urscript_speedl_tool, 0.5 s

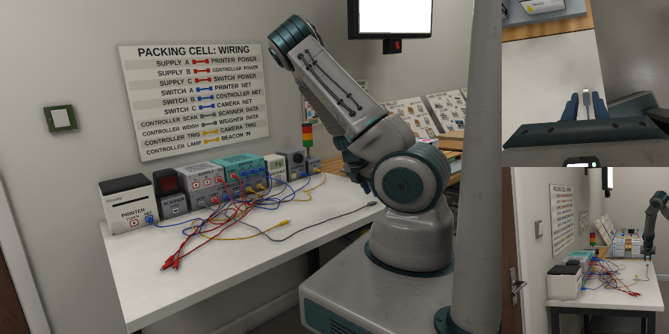R 368 366 938, 41 88 23, 47 1 -88, 26. Base. Camera 415, -3 25 97, 99 10 0

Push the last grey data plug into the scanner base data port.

speedl(in_tool([-0.040, 0.000, 0.047, 0.02, 0.00, -0.07]), a=5)
rq_move(195)
set_base([0.000, 0.000, 0.000])
